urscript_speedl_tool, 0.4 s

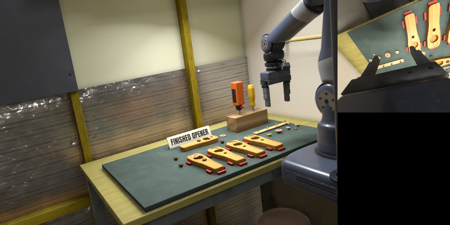R 387 262 1169, 0 100 0, -90 0 -43, 88. Base. Camera 437, -3 20 98, 99 15 0

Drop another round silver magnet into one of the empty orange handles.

speedl(in_tool([-0.003, -0.011, 0.004, 0.00, 0.00, 0.00]), a=5)
rq_move(144)
set_base([0.000, 0.000, 0.000])
